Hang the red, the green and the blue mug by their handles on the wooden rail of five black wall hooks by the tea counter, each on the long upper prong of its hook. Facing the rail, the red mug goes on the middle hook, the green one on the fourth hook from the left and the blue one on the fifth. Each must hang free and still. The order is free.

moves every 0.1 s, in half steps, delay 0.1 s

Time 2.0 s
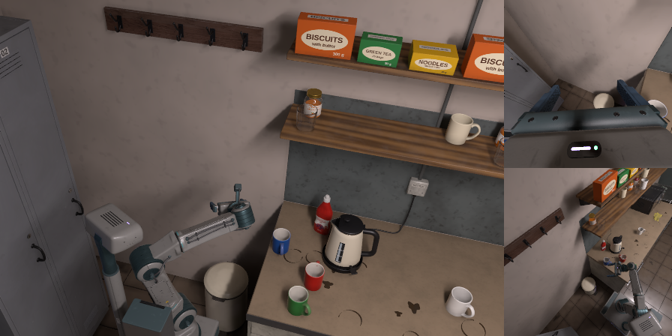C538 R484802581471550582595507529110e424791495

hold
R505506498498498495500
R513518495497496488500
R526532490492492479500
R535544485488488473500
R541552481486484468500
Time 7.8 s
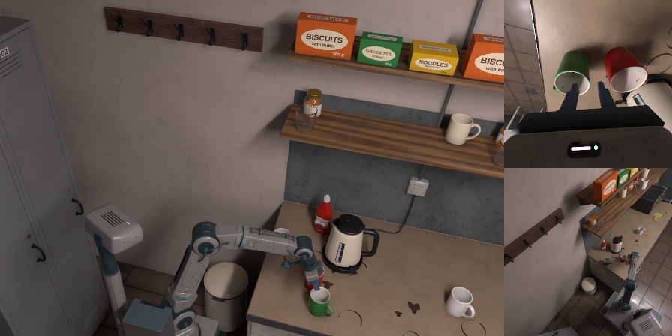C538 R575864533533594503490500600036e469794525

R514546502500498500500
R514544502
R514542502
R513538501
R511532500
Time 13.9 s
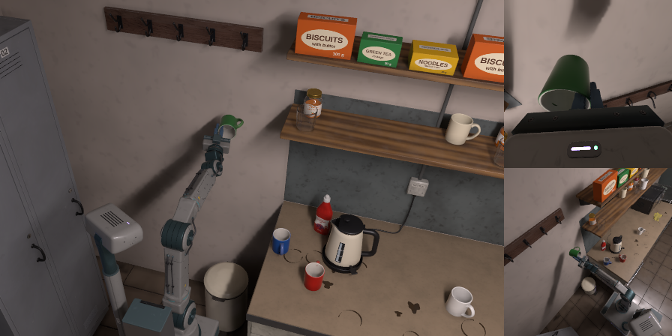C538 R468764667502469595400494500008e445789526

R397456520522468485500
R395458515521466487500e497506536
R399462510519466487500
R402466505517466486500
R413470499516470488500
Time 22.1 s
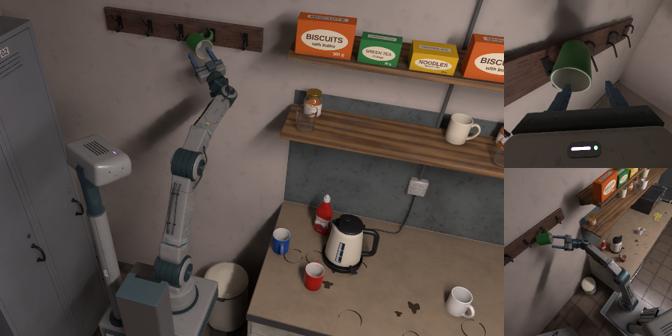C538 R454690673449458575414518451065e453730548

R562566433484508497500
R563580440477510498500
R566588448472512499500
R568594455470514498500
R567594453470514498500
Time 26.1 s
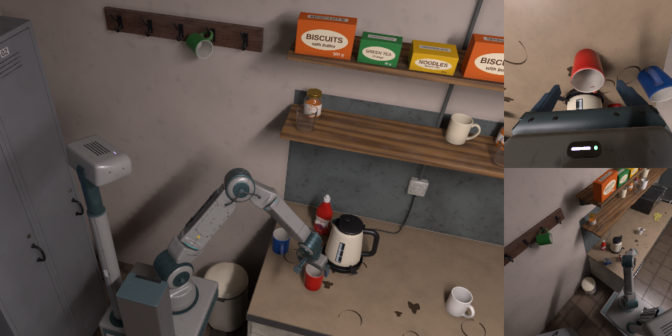C538 R575863552520594528419500559108e498750547

hold
hold
hold
R503518508
R506538516500498500500
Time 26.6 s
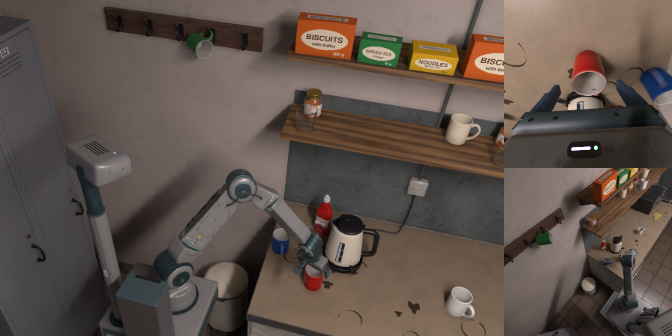C538 R575865553520594527420500559108e499751548

R510554517
R512552518
R510548513
R508542512
R507536510
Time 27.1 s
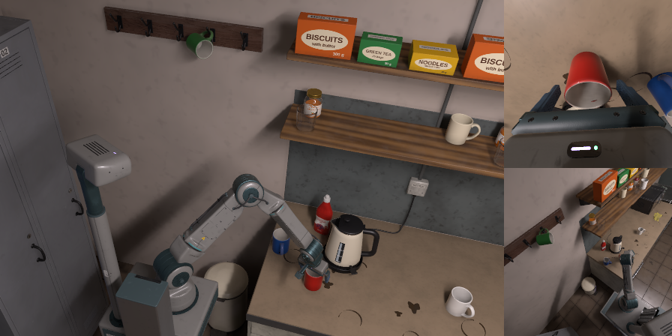C538 R578877557520594528419500559108e505759551

R505528509
R502516505
R501506503
hold
R500500500500500500460
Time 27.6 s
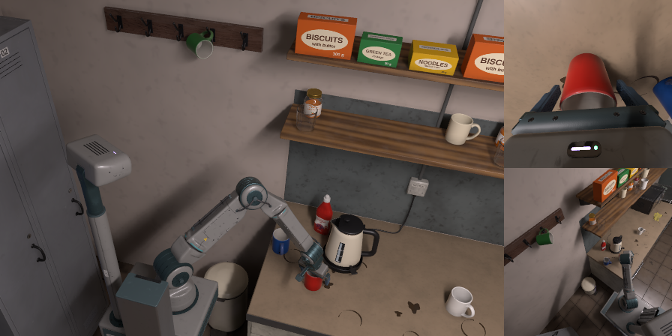C538 R578881558520594528419500559108e507762551

R500500500500500500460
R500500500500500500460
R500500500500500500460
R500496500500500500490
R500486500500500500490
R500472500500500500490
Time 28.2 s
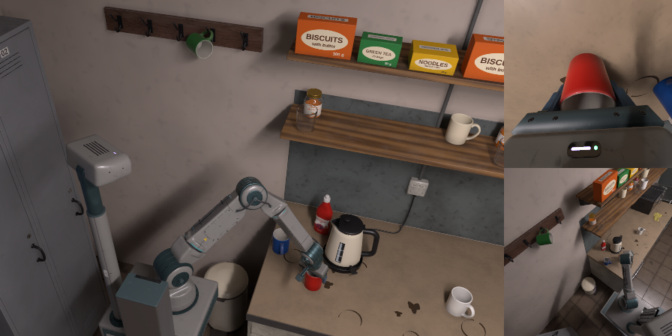C538 R578881558520594527419500559079e507762551

R500458500
R500454500e481474494
R501456498
R500464500
R500478500
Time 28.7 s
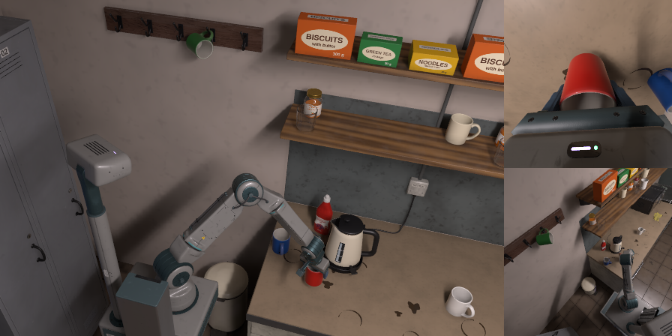C538 R579871558520594527419500559079e502756551

hold
hold
hold
hold
R493476510502500501500
R488454523505500502500
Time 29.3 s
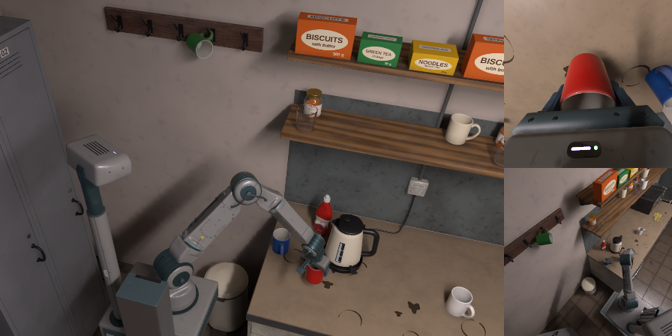C538 R579870558520594527419500559079e501755551

R472434549514500504500
R456432570521500507500
R443434586526500509500
R437438593528500510500
R434440591528498510500
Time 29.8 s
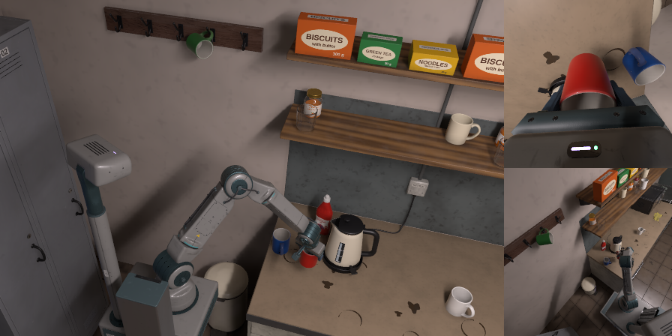C538 R569854574515590542419487558079e491746549

R431442592528498510500
R430442589528498510500
R428440589528498510500
R428438584527496512500
R427436582527496512500e465474476
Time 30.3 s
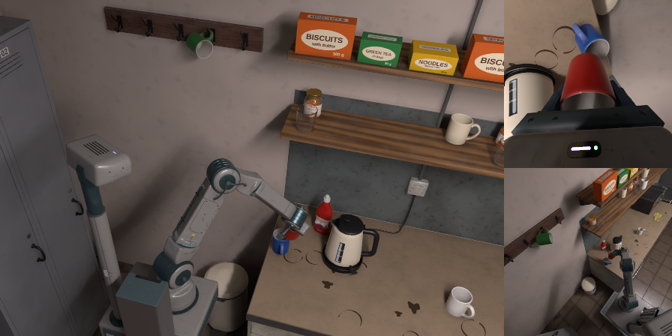C538 R552840596507578562421466551079e480738546

R425434581527496512500
R427432577528498510500
R425430576527498512500
R426428574527498512500
R425426572527496512500
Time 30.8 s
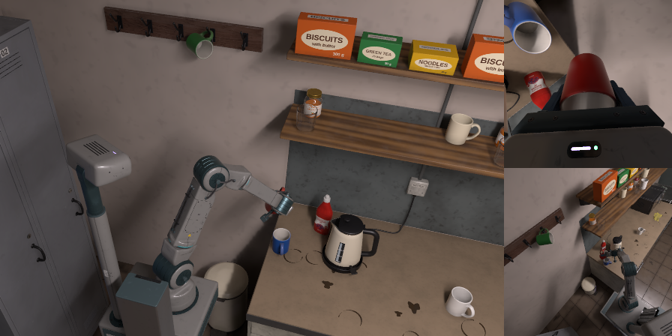C538 R533823616498562579424448539079e471732541

R424424569527496512500
R425424567527498512500
R425422566529498513500
R423422562529496513500
R423420560527496514500
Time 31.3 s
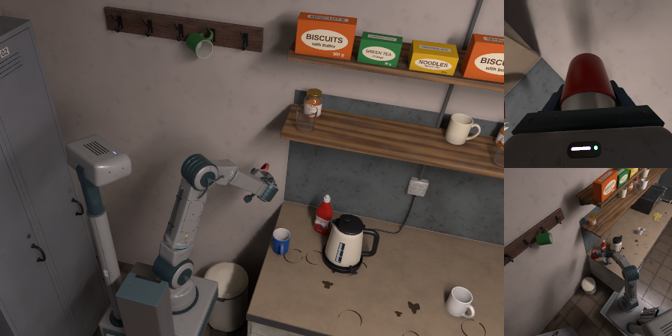C538 R514805634491540591430433523079e463729537

R421420559527496514500
R420418559527496514500
R419420556526496516500
R420418552526496516500
R417420549526496516500
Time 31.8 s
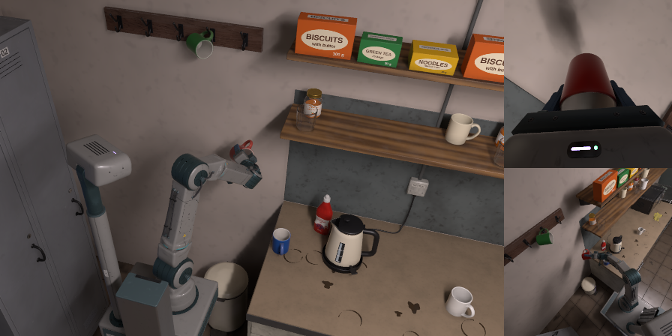C538 R494785649484517597439421504079e456727535

R416418546526494516500
R415418544525494518500
R414420541523494517500
R411420538523492517500
R411418533521492516500
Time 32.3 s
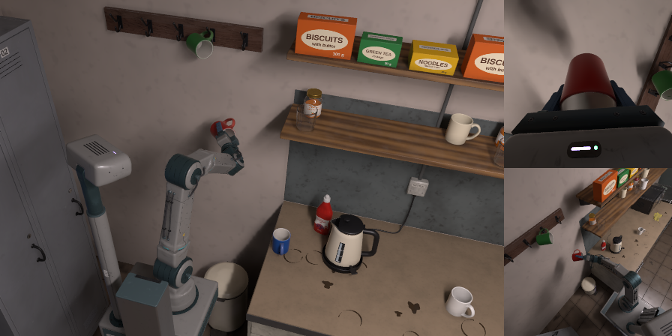C538 R473765661479494598451415484079e451726534

R411418529521492518500
R408418525521492518500
R409418523520490520500
R412418522518490519500
R412416521518490519500
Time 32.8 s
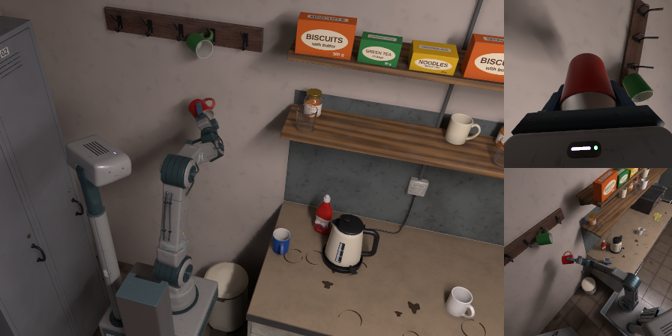C538 R450744668474474593466412466079e447726534

R415412519518492519500
R425410522516492518500
R438410523514494517500
R461424524510496513500
R481444522508500508500
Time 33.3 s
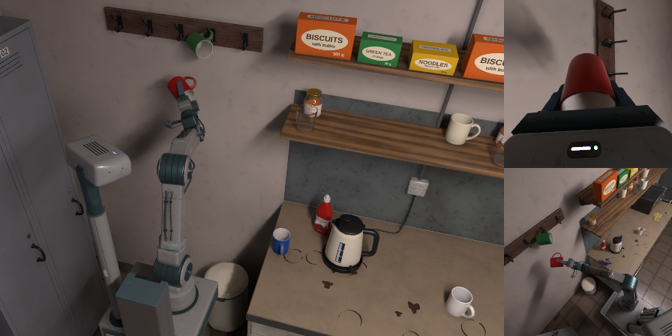C538 R431722674473458586482414452079e445726538

R496468514
R500488504502500501500
hold
R501498498
hold
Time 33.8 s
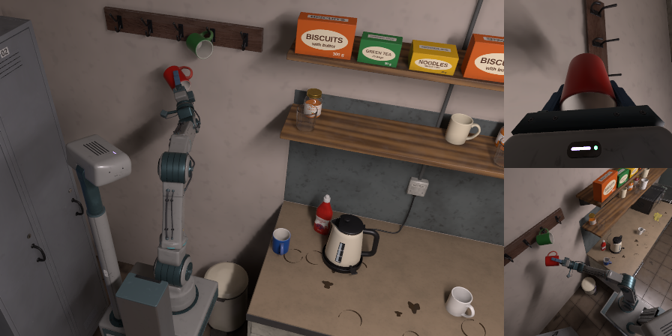C538 R430717676474455586484414451079e445727540

hold
hold
R501498498
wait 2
R490474502
R482450507
R468422512
R465412515
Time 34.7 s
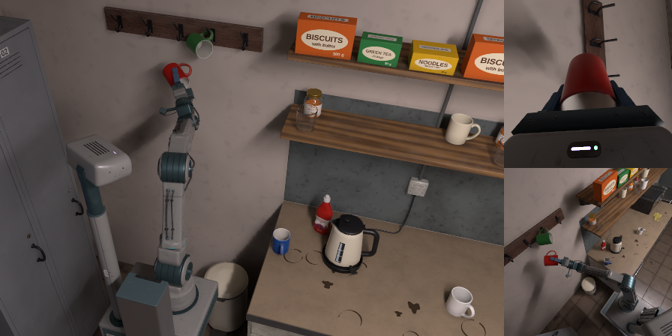C538 R428711677474456586484414451079e444727540

R463404519
R465404520
R465404524502500501500
R468408528
R472416534
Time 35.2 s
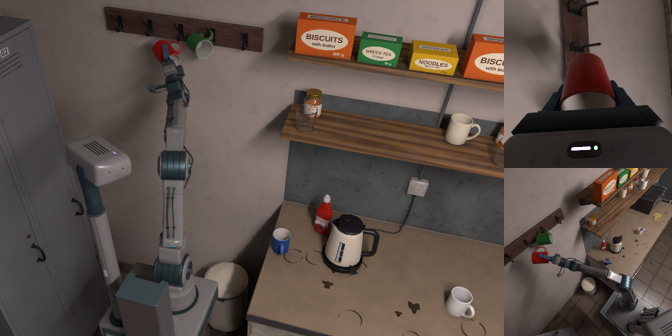C538 R419687683474455586484415451079e443730548

R474424539
R482440542
R488458547
R504482545
R513502541
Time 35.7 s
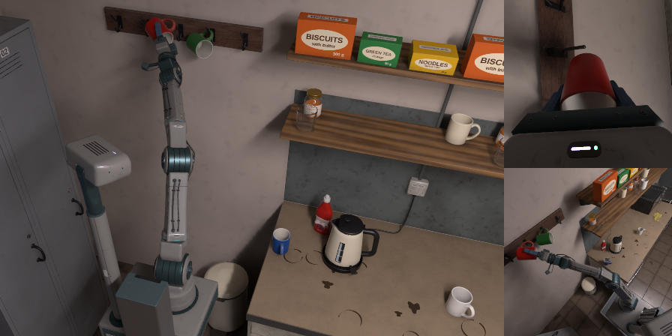C538 R413672693474455586484415451079e444741568

R515518531
R507526523497500501500
R502530521494498499500
R501530518492498499500
R505528518492498499500
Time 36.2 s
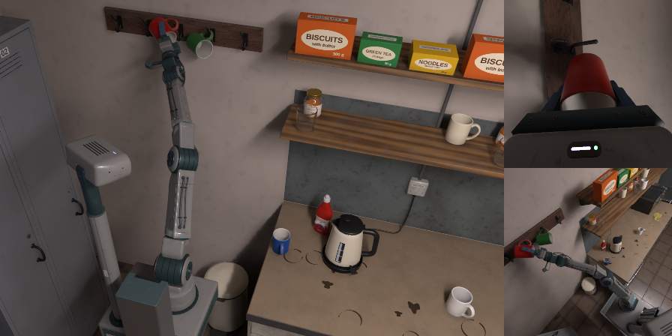C538 R415678700474458587484413453079e448747575

R501526512490498498500
R499520508492498499500
R499520508492500499500
R499514506
R497504501498500499500
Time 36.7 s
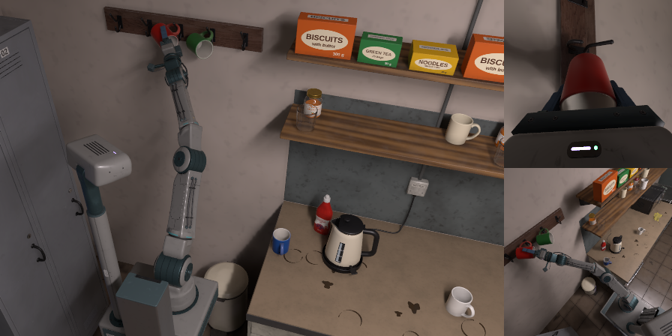C538 R417684704473465590483410460079e451749577

R496500498
hold
hold
R496500498500500500531
hold
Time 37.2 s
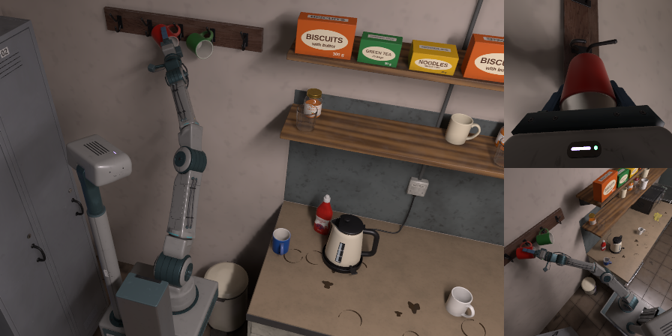C538 R417684704473465590483410460079e451749577

hold
hold
R506502501
R521506496
R532506488
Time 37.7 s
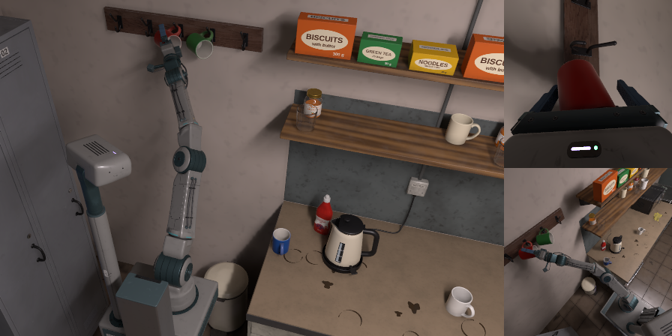C538 R416685704473465590483410460110e452748576

R533504469
R527504453e504438417
R527508438e490430399
R530520432498500499500e485436395
R527542429493502497500
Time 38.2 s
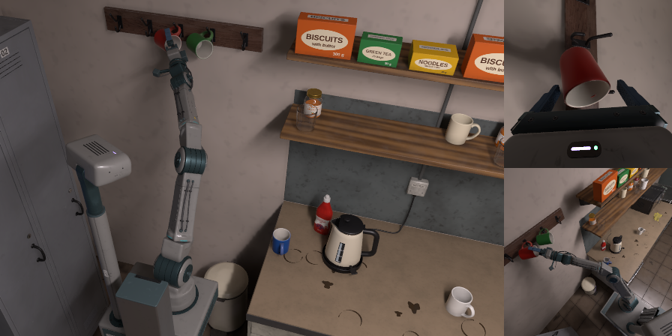C538 R424686693473465590483410460110e453734556

R523566432488506493500
R521590448481510487500
R525610467476514485500
R532622481472516483500
R540622485472516483500
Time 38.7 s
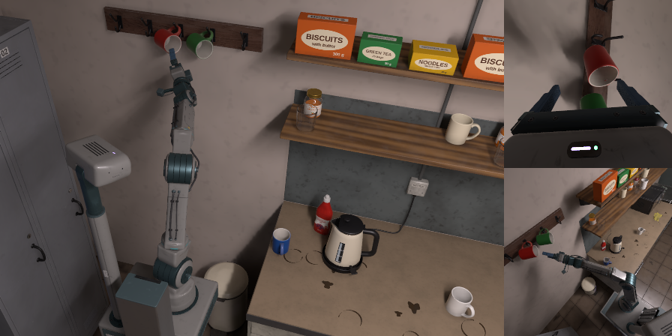C538 R431707680478480595473407474110e448726535

R545616483472516485500
R549614482472518485500
R556614483470518485500
R559610480471518487500
R566606479470518489500
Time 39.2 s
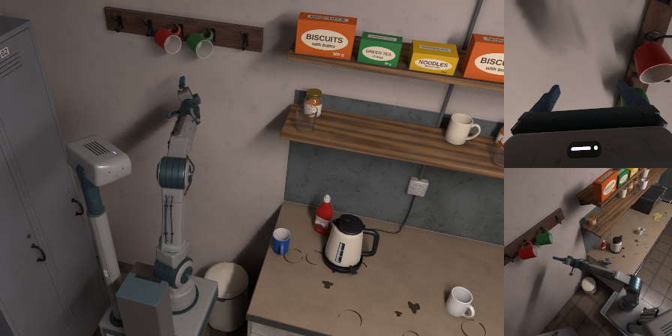C538 R443736676491506599459409502110e446724529

R568604475470518489460
R575600474470518489460
R575598474472518490460
R579596474472518490462
R578596471471518492500
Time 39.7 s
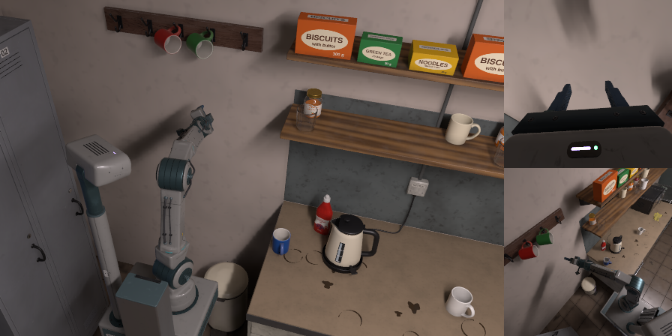C538 R461761669508530595453417530050e447724528

R580594467471516492500e531504509
R578594467470516493500
R579594465470516493500
R571596463468514493500
R570594459468512493500
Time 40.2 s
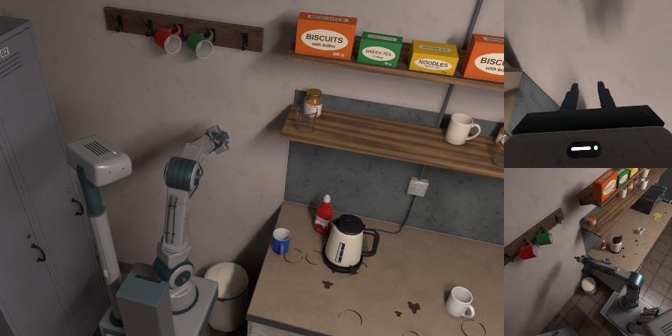C538 R481785661524552582454431557036e454725531

R570594454467512494500
R570596450469510497500
R566594448469510497500
R567590446469508497500
R566588444469508497500e547516518
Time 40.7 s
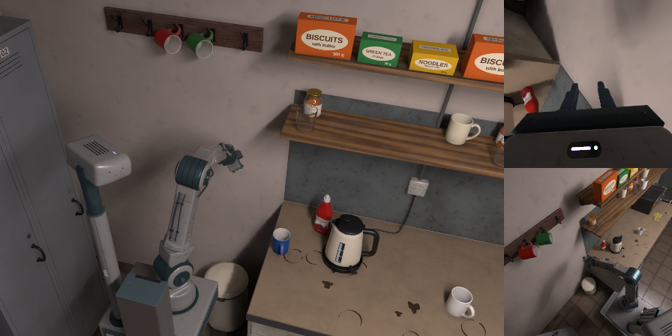C538 R498809649533571563458451577036e462728536

R568586440469508497500e548518515
R567584438470508500500
R566580435471508501500
R566578433471508501500
R567578431471506502500
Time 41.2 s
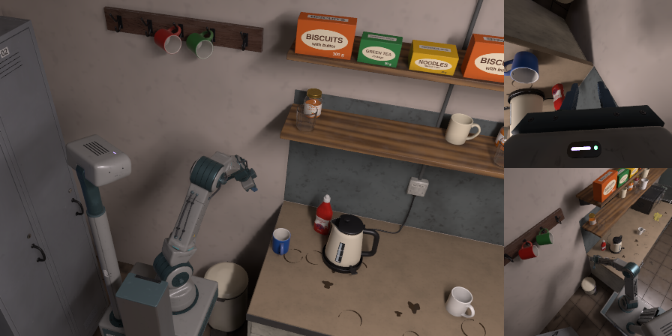C538 R515830633537584540463473589036e474733540

R565578430472506503500
R564578430474506504500
R560580433474506504500e558534512
R556584442478504506500
R549582454482504507500
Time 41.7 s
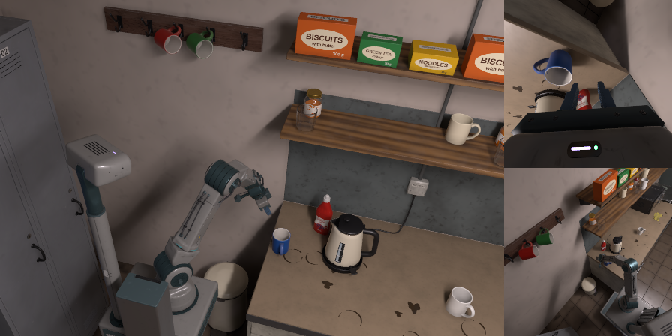C538 R531850616535592517469494595036e488741543

R534568471489502506500
R521548487494500504500
R508524497497500501500
hold
R499500502
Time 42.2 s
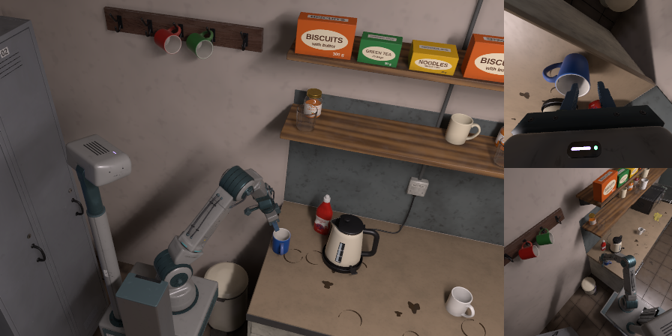C538 R538863611532594510470500595036e494747547

R500500500
hold
hold
R510514502
R522530505
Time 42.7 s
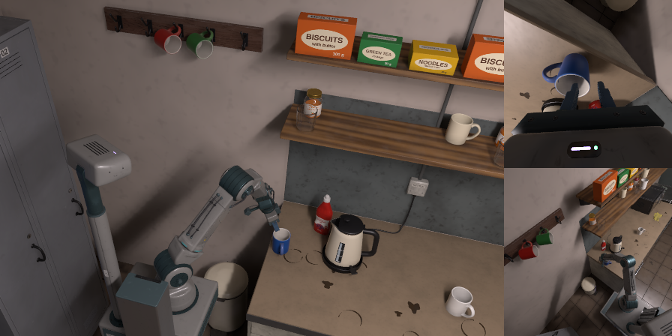C538 R538863611532594510470500595036e495748547

R525544507
R521546507
R515542506e523530517
R512540503
R512534503
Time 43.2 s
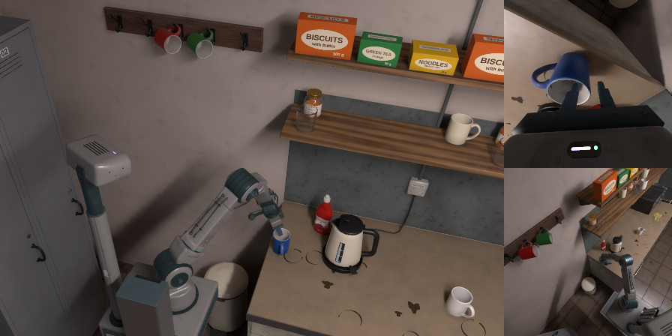C538 R543874613532594510470500595036e501755552

R509528504
hold
R503506499
hold
R500500500500500500464
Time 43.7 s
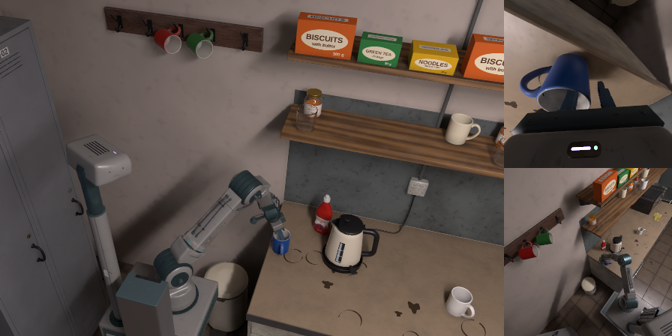C538 R545879613532594510470500595036e502758554

hold
hold
hold
R500494500
R500480500
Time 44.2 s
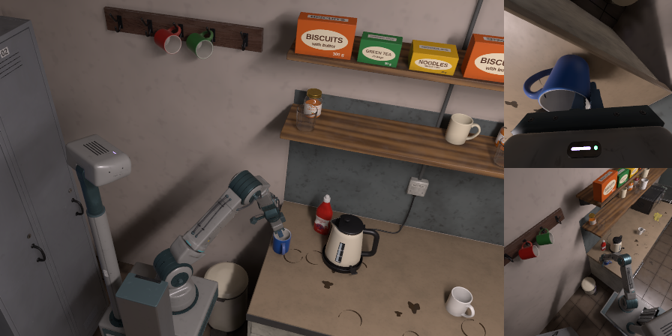C538 R545878613532594510470501595008e502758554

R500466500
R501456498
R500454500
R500458500
R500470500
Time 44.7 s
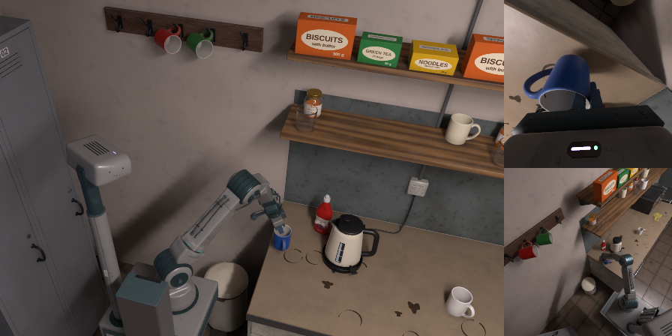C538 R545870613532594510470500595008e500753549

hold
R500496500
hold
hold
R498474504496496498500
